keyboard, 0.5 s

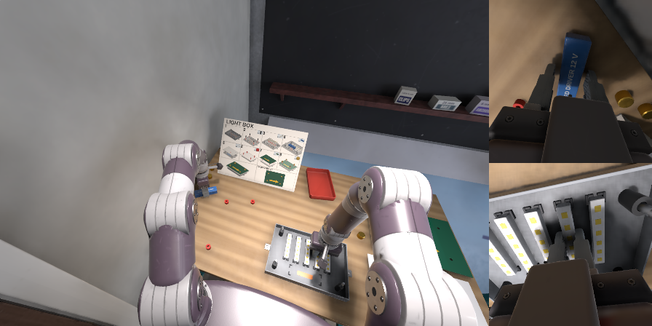R 282 770 286, 0 100 0, 95 0 -31, 15. L -193 766 590, 0 100 0, -27 0 96, 44. Base. Camera 790, 0 70 72, 100 0 0

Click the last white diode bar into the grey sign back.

R> f8 x7 L> f4 s1
